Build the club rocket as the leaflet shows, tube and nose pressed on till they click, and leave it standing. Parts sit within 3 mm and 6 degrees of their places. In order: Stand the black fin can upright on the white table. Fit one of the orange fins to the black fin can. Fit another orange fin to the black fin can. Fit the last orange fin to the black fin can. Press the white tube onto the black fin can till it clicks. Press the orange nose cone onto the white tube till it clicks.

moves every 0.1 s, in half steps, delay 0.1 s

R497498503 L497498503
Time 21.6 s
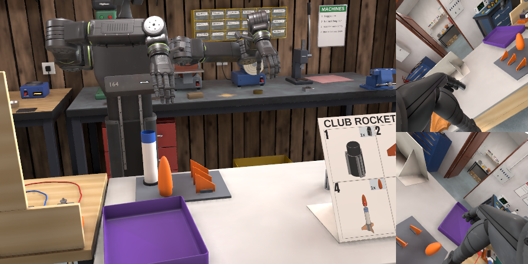C517 R475558530500600500521500402080t513490603i518589604m503589605r489590602l476588586e394516564 L555556598500600500479500598081t513510603i518411604m503410605r489410602l476412586e552545688

B500504500
B500514500
B500528500
B500539500
B500547500
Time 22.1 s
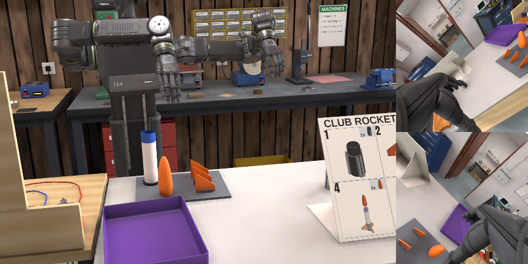C517 R482558531500600500521500402080t513490603i518589604m503589605r489590602l476588586e400516565 L562555599500600500479500598081t513510603i518411604m503410605r489410602l476412586e558545689

B500549500
B500546500
B500539500
B500528499
B500514499
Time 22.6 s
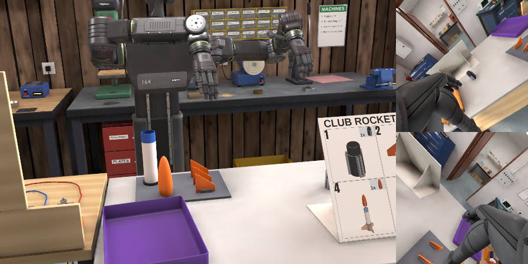C517 R507558537499600500521500402080t513490603i518589604m503589605r489590602l476588586e423516570 L587556605499600500479500598081t513510603i518411604m503410605r489410602l476412586e581545694

hold
hold
hold
hold
hold
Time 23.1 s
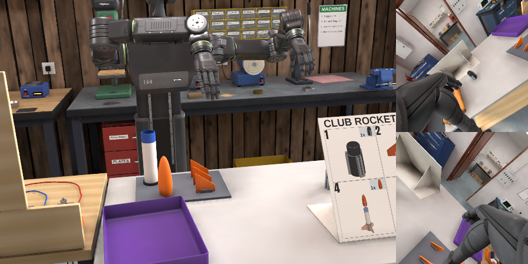C517 R507558537500600500520500402080t513490603i518589604m503589605r489590602l476588586e426516571 L587556604500600500479500598081t513510603i518411604m503410605r489410602l476412586e585545694

hold
hold
hold
hold
hold
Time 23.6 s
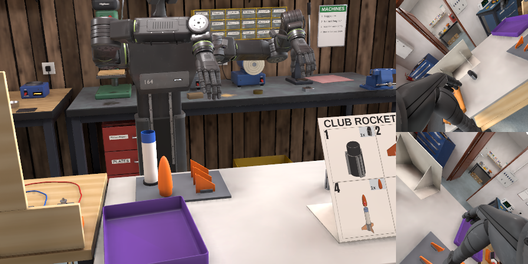C517 R507558537500600500520500402080t513490603i518589604m503589605r489590602l476588586e427516571 L588556605500600500479500598081t513510603i518411604m503410605r489410602l476412586e585545694

hold
R497500503 L498500501
R496508501e503512500 L496508501e502510499
R496524501e503526500 L496522501e502524499
R497542503e503544500 L497540503e500542500
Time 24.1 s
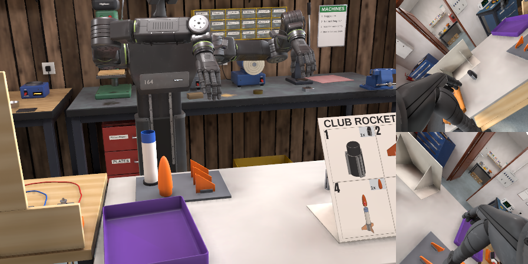C517 R508559537500600500520500402080t513490603i518589604m503589605r489590602l476588586e426516571 L588557605500600500479500598081t513510603i518411604m503410605r489410602l476412586e585546694

R498558501e503556500 L498558501e498554501
R498568501e503564497 L498568501e498560504
R498562501e502560499 L497562503e498556501
R497556503e502556499 L497554503e500552500
R497550503e503552500 L497550503e500550500
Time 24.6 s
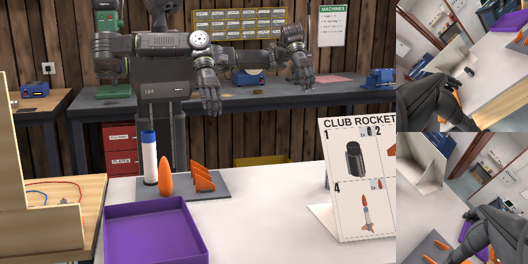C517 R508571537500600500520500402080t513490603i518589604m503589605r489590602l476588586e427527571 L588569605500600500479500598081t513510603i518411604m503410605r489410602l476412586e584555695

R497548503e503552500 L497548503e502550499
R497548503e503552500 L498548501e502550499
R498548501e503552500 L498548501e502552499
R497548500e503550500 L498548501e502550499
R497542500e503548503 L497542503e502548496
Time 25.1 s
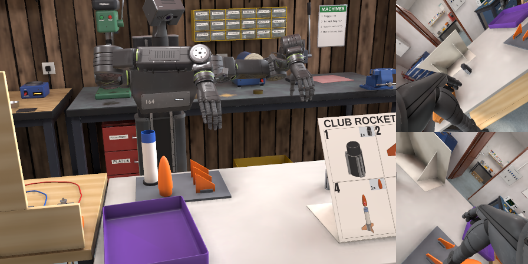C517 R508581537500600500520500402080t513490603i518589604m503589605r489590602l476588586e427537571 L588579605500600500479500598081t513510603i518411604m503410605r489410602l476412586e584566695

R497528503e503538503 L497528503e503540495
R497514503
hold
hold
hold
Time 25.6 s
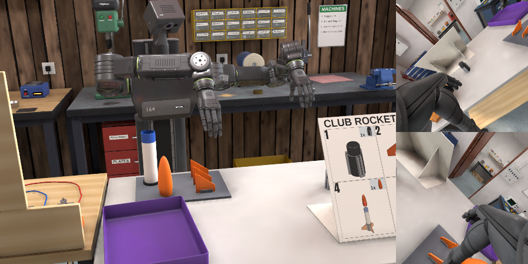C517 R508586537500600500520500402080t513490603i518589604m503589605r489590602l476588586e427543571 L588583605500600500479500598081t513510603i518411604m503410605r489410602l476412586e585573694

hold
Lr500502500
Li501500500m501500500r500521501l501508504
Li502500500r501546487l503534504
Lm502500500r502549465l506552486
Lr502532455l505542464
Ll503520464
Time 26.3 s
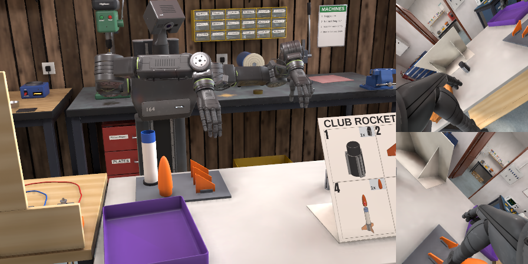C517 R508586537500600500520500402080t513490603i518589604m503589605r489590602l476588586e427544571 L588583605500600500479500598081t513510603i520411604m505410605r491462578l481459582e585573694

Ll500503478
Lr500500496
Ll500499497
L497500500
L500502497498500501500
L503504492497498503500e502510496
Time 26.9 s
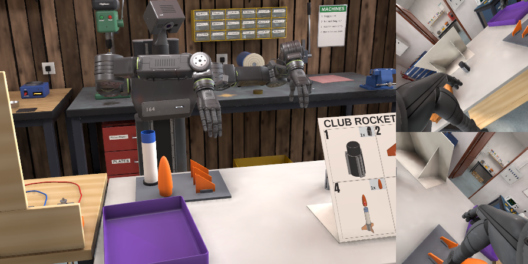C517 R508586537500600500520500402080t513490603i518589604m503589605r489590602l476588586e427544571 L588584605500600500479500598081t513511603i520411604m506410605r492467556l482467551e585573694

L508508488495498504500e504518486
L508512482494496505500e504524483
L511516477492496507500e504528478
L512518468492496507500e506530471
L512520463491498508500e506532468
